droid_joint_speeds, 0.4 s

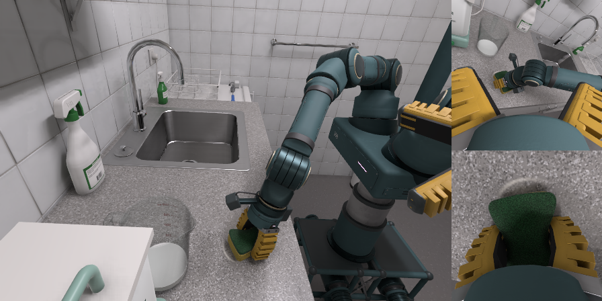R joints -43 88 9 49 138 -48 47, 541 351 927, 27 11 -96, 39 -92 1, 47. L joints 52 -1 -8 121 69 67 72, 393 457 1232, 84 -42 -35, -27 -87 40, 87. Torso joints 191. Camera 613 709 1376, -1 -86 -52, -100 -2 4

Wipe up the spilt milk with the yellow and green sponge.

[0.12, -0.33, -0.15, 0.65, -0.05, 0.34, 0.10, 0.49, 0.00, 0.00, 0.00, 0.00, 0.00, -0.01, 0.00, 0.00, 0.001]
